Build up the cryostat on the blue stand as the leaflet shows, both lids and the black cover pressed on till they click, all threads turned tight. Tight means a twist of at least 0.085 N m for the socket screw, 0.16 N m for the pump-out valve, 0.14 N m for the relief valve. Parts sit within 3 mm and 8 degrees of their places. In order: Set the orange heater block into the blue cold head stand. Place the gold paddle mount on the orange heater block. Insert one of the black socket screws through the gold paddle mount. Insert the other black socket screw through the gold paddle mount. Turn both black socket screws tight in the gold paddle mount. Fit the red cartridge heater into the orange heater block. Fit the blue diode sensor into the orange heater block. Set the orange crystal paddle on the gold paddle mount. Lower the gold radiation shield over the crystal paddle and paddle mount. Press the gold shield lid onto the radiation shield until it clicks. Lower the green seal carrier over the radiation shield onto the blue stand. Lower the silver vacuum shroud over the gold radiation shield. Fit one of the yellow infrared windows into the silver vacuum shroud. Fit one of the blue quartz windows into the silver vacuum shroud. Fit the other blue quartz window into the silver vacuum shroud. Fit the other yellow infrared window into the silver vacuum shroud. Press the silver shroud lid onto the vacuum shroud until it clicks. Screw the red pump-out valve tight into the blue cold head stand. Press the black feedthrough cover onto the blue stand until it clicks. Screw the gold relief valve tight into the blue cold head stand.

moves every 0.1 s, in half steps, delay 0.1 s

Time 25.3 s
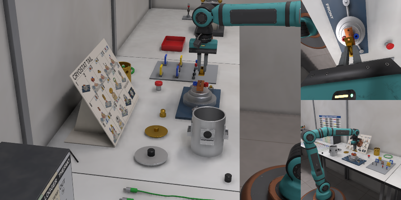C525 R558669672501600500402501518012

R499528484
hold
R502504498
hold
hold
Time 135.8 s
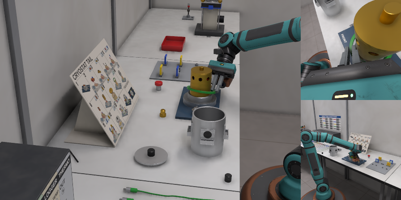C525 R571687662466565433410498544009

hold
hold
hold
hold
R504498498500498500510
R505498497500498500505
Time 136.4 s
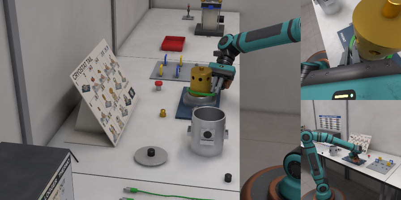C525 R570689662466565433410498544009

hold
R502498499
R513492494
R522488490
R522488490
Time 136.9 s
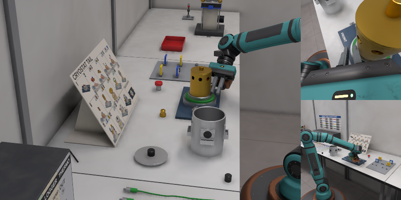C525 R572689662466565432410498543014

hold
hold
hold
R502476499
R503456496503502501500
R507444483509508500500
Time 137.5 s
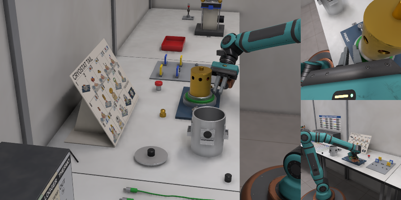C525 R574687661466565432410498543014

R512446465520514499500
R509452442529520495500
R500458426537522492509
R484464417535518490500
R473466419531514486500
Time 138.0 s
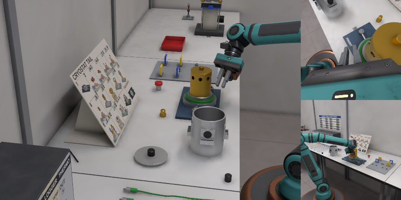C525 R575677653462575446414493551022

R465468421525510484500
R461470421522508483500
R459472419521506484500
R457476418519504482500
R454476415518504480500
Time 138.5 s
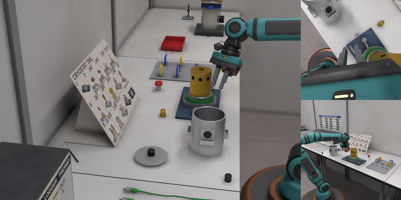C525 R568671636468588466418492556023

R453476411520504479500
R450474403519506478500
R448472397520506476500
R447472393520506476500
R446470391521506478500
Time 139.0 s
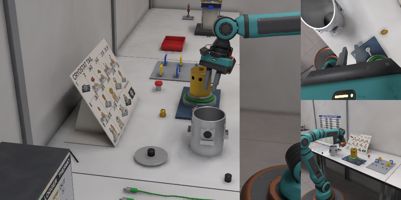C525 R558666617481596480419496559023

R448468392522508479500
R449468395522508479500
R459480413517506482500
R470498432512504486500
R483520460507502492500
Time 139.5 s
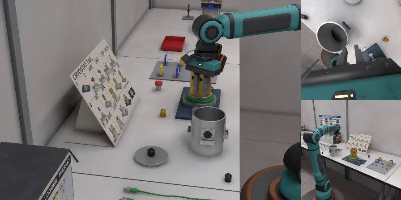C525 R546660595496600497422499562023

R494534479503502495500
R498532491
hold
hold
R501498502
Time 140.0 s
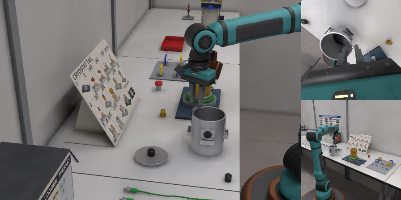C525 R544665589500600500423500564023

hold
hold
hold
R501512502
R501524502
R501536502
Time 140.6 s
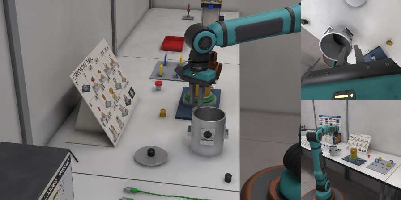C525 R544666589500600500423500564023

R503538500
R503538500
R503534500
hold
R501510502
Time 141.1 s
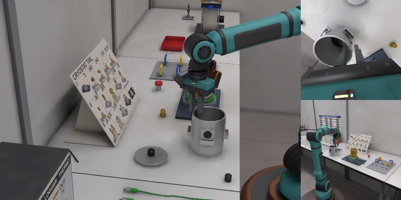C525 R544674589500600500423500564023

hold
hold
R503498500
R503498500
R503498500501500502477
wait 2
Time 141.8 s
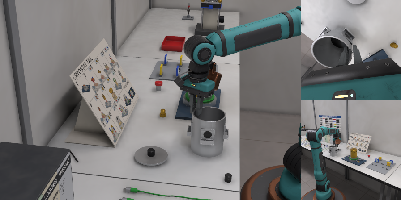C525 R544675590500600500423500564006

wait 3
R501476504
R503452513
R503424539
R506404567496502498500
R505404594
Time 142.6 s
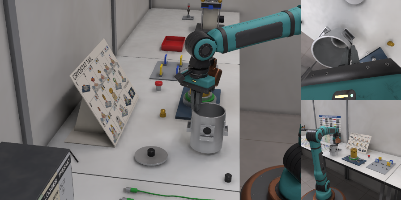C525 R544670591499600502423498563006

R504406608
R505410616
R503410617
R505410616497502497500
R505408616
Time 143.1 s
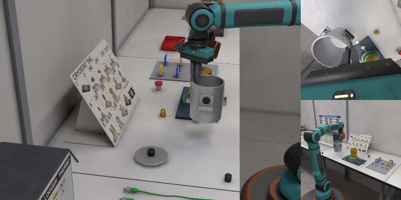C525 R544651613499600500423499564006

R505410615
R505412618
R505416621
R506422623497502500500
R506434628
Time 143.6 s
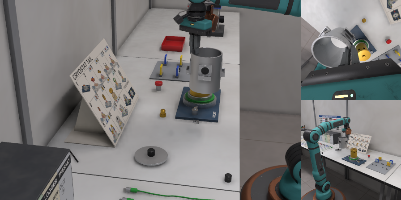C525 R545634637500600500423500564006

R507448633
R508472637500502500500
R510492636
R511510622
R509516600
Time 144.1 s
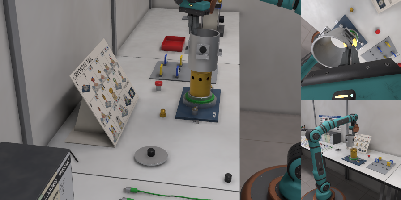C525 R546626665499600500424499565006

R507512564
hold
hold
hold
hold
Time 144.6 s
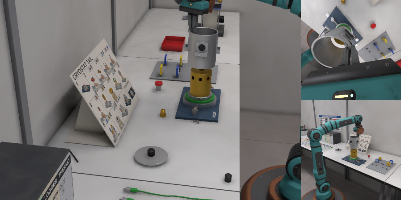C525 R547629678499600500424499565006

hold
R503512497
R503532497
R503552497497500497500
R503560497
R503564497
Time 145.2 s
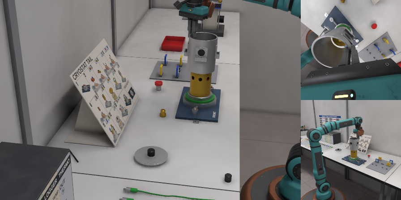C525 R547635678499600500424499565006

R503564497
R503564497499500496500
R503564497
R505564496498500494500
R505562496
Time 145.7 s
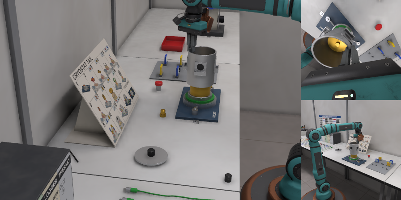C525 R546651678500600500424500565006

R503550497
R503538497
R503524497
R503518497
R503514497
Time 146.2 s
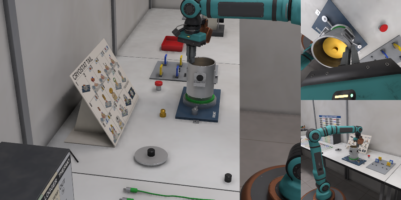C525 R547661678501600500424501565006

R503514497
R503508497
hold
hold
R502500499500500500511
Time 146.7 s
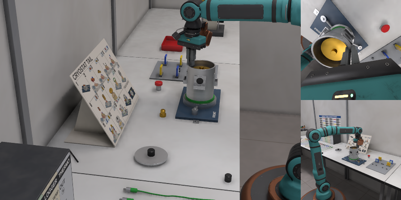C525 R547664678501600500424501565006

hold
hold
hold
hold
hold
R504478499
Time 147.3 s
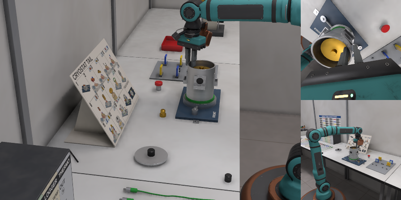C525 R547664678501600500424501565017

R503458500
R499444508500494500500
R493446519499482498500
R484460543497464497500
R474478564497444497500
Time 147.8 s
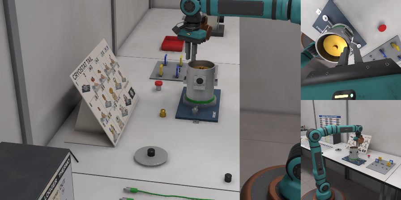C525 R546657679501600500422501563017

R466500586499428498500
R458516602502416499540
R455528608502408499540
R454536613501404502540
R454542613500404502500
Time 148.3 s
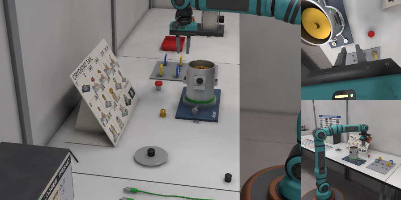C525 R539657697503600500401503517040

R455548611500404504500
R453550609500404504500
R453552608499404502500
R453550606501404503500
R456548604501406503500
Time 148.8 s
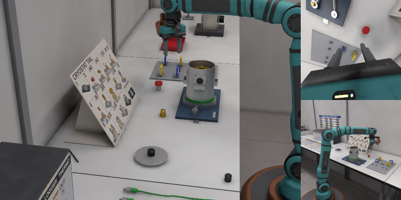C525 R528667720501600500414501449058

R457542601500406503500
R460538595499410501500
R465540579500422500500
R474544561500438500500
R485548538501462502500
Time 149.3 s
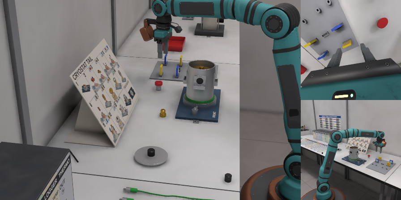C525 R519677741500600500464500407058

R493548519501480502500
R499534504
hold
hold
hold
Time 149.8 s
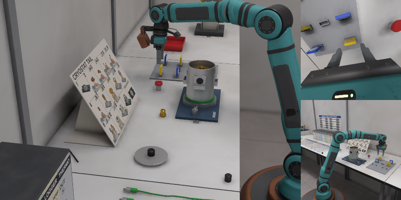C525 R517686747500600500481500402058

hold
R502514500
R500530500500498500500
R500544500
R500546500
R502544500
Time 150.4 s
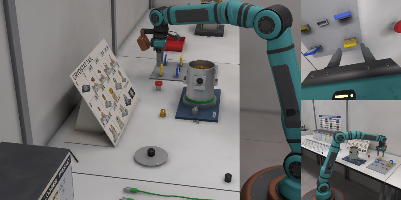C525 R516690747500600500481500402058

R502540500
R502526500
hold
hold
R502498498
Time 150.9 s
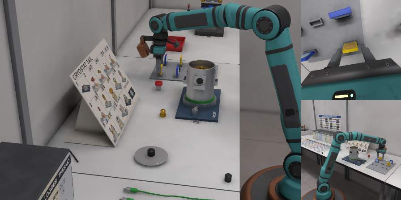C525 R516698747500600500482500402058

hold
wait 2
R502496500500500500460
R502496500500500500460
R502496500500500500460
R504498497500500500461
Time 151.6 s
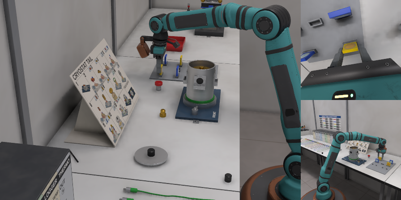C525 R516698747500600500482500402039

hold
hold
hold
R502476498
R503454495
R508436476
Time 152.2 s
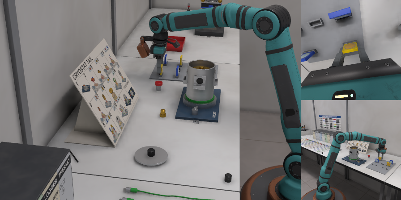C525 R516698747500600500482500402039

R515432452
R526438420
R533442394
R538444379
R539444373
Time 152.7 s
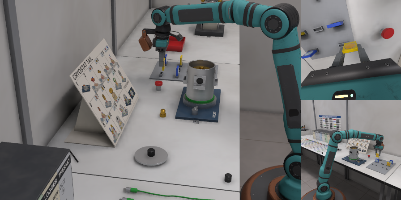C525 R520685736500600500481500402039

R539442373
R539442373
R539440373
R540440375
R539438375
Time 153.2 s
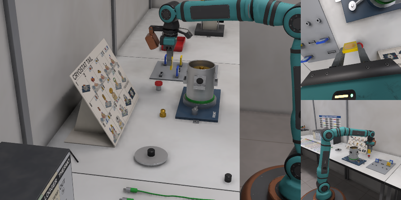C525 R527674709500600500481500402039

R539440375
R538436379
R537438383
R534448402498500498500
R528466421
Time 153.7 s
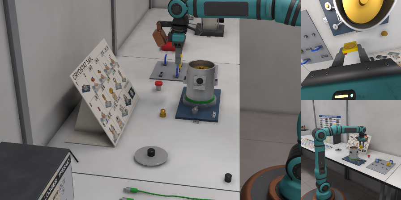C525 R535661684500600501482501402039

R519500450
R511530472
R506548487
R503548495
R504534497
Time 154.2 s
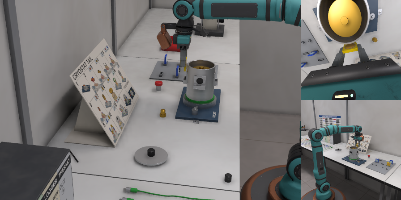C525 R539662673501600499482500402039

hold
hold
R502498500
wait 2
R504508499502500502500
R507518497
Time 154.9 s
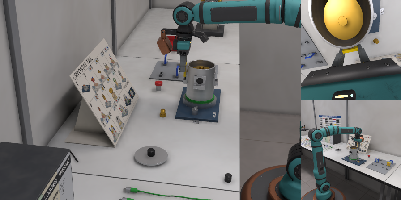C525 R539667673501600499482500402039

R507524497
R506524497
R502522500
R502522500
hold
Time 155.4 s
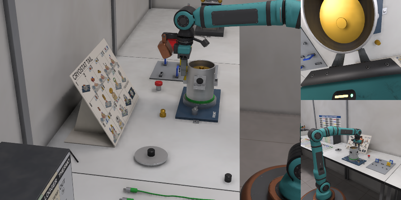C525 R539671673500600500482500402039

hold
hold
R502500500500500500511
hold
hold
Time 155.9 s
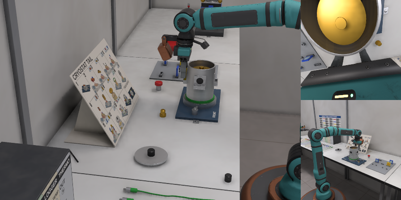C525 R539673673500600500482500402050

hold
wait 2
R502476498
R502456500
R499438504
R497438515
